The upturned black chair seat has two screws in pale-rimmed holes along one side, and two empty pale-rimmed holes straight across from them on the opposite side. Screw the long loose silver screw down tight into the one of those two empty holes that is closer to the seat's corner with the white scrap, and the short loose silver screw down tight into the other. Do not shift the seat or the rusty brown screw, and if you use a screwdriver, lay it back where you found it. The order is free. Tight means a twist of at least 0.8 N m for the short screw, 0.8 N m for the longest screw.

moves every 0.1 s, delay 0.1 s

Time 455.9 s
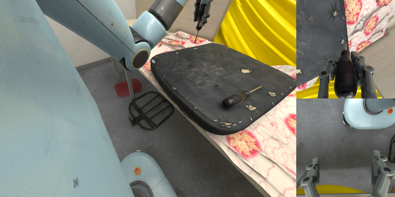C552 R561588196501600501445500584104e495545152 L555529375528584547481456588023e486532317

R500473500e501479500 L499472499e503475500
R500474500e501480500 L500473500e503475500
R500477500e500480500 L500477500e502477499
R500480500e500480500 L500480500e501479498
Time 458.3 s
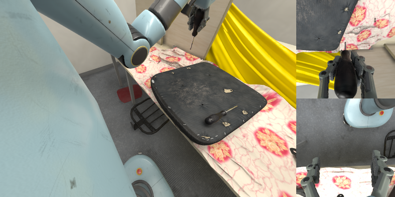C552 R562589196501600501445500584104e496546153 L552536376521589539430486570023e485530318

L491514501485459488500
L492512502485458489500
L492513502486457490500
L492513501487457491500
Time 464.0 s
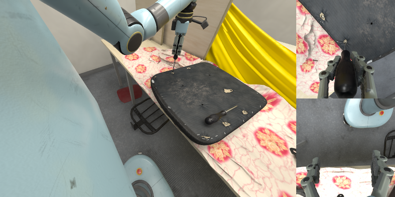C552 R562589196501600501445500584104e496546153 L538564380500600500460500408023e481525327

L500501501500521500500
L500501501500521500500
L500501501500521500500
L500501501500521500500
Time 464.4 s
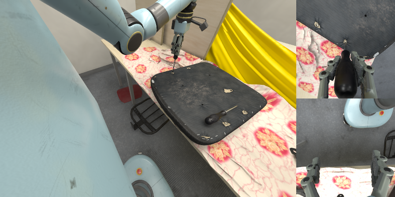C552 R562589196501600501445500584104e496546153 L538564381500600500434500425023e481525327

L500501501500521500500
L500501501500521500500
L500502500501521500500
L500502500501521500500
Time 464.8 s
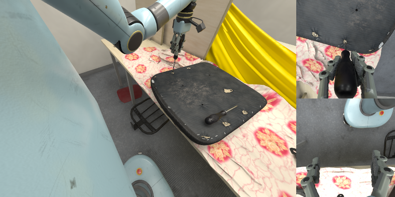C552 R562589196501600501445500584104e496546153 L538564381501600500414500448023e482524327

L500501501500521500500
L500501501500521500500
L501502501500521500500
L501502500501521500500
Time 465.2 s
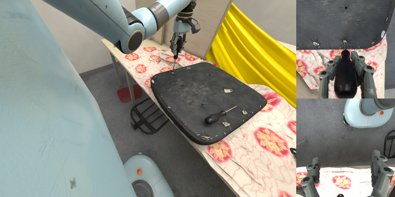C552 R562589196501600501445500584104e496546153 L538564381501600500403501477023e482524328

L501501499501521500500
L501501501500521500500
L500502500500521500500
L501502500500521500500
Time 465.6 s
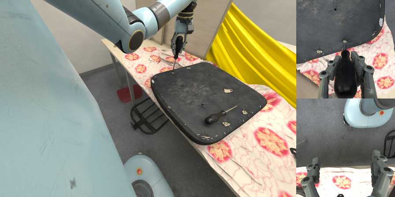C552 R562589196501600501445500584104e496546153 L539564381500600499400500504023e482524328

L501501499501521500500
L501501500500521500500
L501502500500521500500
L501502500500521500500
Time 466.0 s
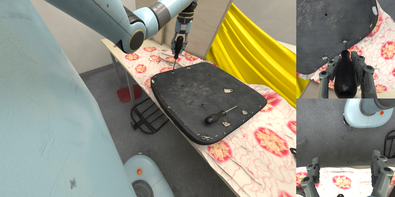C552 R562589196501600501445500584104e496546153 L539564381500600500406500534023e483524327

L501502500500520500500
L501501500500520500500
L501501499501521500500
L501502499501521500500
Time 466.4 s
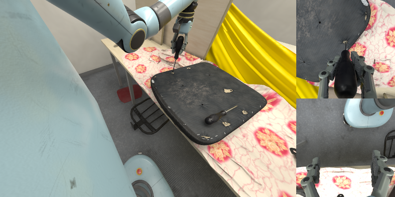C552 R562589196501600501445500584104e496546153 L539564381500600500423500563023e483523327

L501501500500521500500
L500501500500521500500
L501502500500521500500
L500502498501521500500
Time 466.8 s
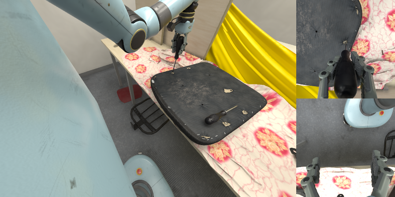C552 R562589196501600501445500584104e496546153 L540564381500600499446500584023e484523327

L500501498501521500500
L500501499500521500500
L500502499500521500500
L500502500500521500500
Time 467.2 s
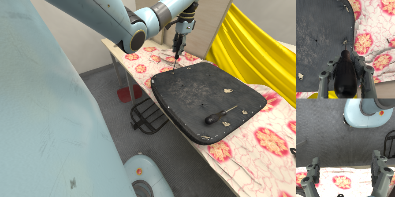C552 R562589196501600501445500584104e496546153 L540564381500600500474500597023e483524327

L500502500500520500500
L500502500500520500500
L500502498501521500500
L500501498501521500500
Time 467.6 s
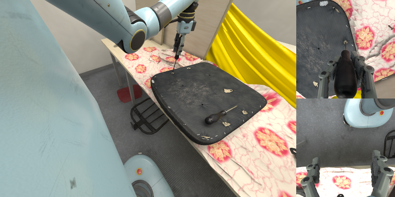C552 R562589196501600501445500584104e496546153 L540564380500600500504500600023e483524327

L500501498501521500500
L500502500500521500500
L500502500500521500500
L500502500500521500500
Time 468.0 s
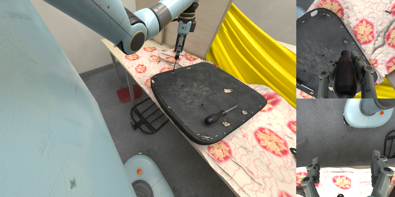C552 R562589196501600501445500584104e496546153 L540564380500600500534500594023e483524327

L500502498501521500500
L500502498501520500500
L500502498501521500500
L500500500500499500500
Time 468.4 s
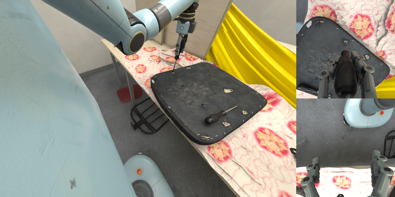C552 R562589196501600501445500584104e496546153 L540564380500600501559499581024e483525326

hold
hold
hold
hold
L501500500500500500507
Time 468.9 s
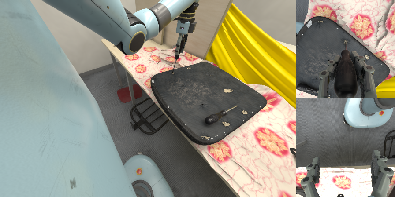C552 R562589196501600501446500584104e496546153 L540564380500600500553500585023e483524326

hold
hold
L499499501500500499490
hold
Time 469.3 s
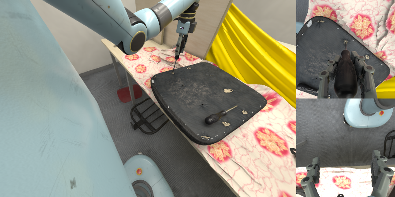C552 R562589196501600501445500584104e496546153 L540564380500600500553500585023e483524327

hold
L500500500
hold
hold
L500500499501502500500
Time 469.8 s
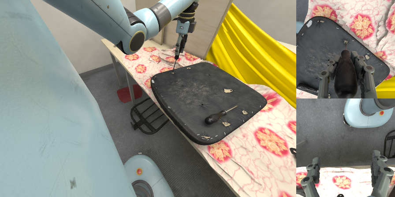C552 R562589196501600501445500584104e496546153 L540564380500600500553500585023e483524327

L500500499501507500500
L500501500500511500500
L500501500500512500500
L500501500500513500500
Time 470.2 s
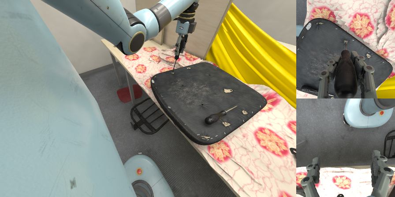C552 R562589196501600501445500584104e496546153 L540565380500600500560500580023e483524327

L500501500500515500500
L501501500500514500500
L500500501500511500500
L500501501500508500500
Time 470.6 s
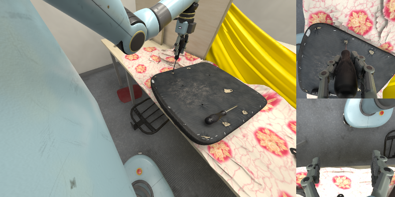C552 R562589196501600501446500584104e496546153 L540565380500600499574501568023e484524327

L500501500500506500500
L500501499501506500500
L500500500500506500500
L500501500500506500500
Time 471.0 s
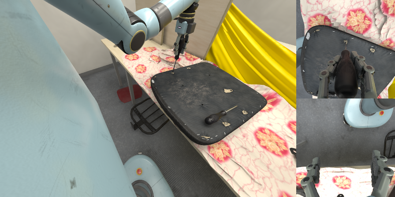C552 R562589196501600501445500584104e496546153 L540565380500600499578500562023e484524327

L500501500500507500500
L500500500500507500500
L500501500500506500500
L500501499501506500500
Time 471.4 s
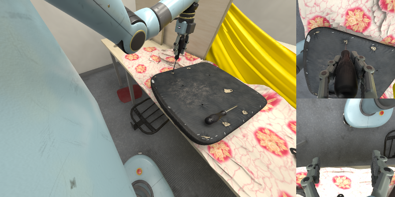C552 R562589196501600501445500584104e496546153 L540565380500600498582501557023e484524327

L500500499501506500500
L500500501500507500500
L500501501500510500500
L500501501500512500500
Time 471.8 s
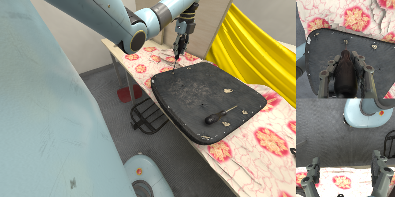C552 R562589196501600501445500584104e496546153 L540565380499600498586502551023e484524327

hold
L500500500501505499500
hold
hold
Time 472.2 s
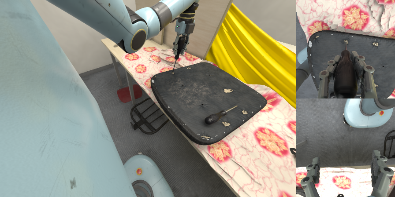C552 R562589196501600501445500584104e496546153 L540565380499600498590501544023e484524327

L501500500501501500506
hold
L500500501500501499500
L500500501500501499500
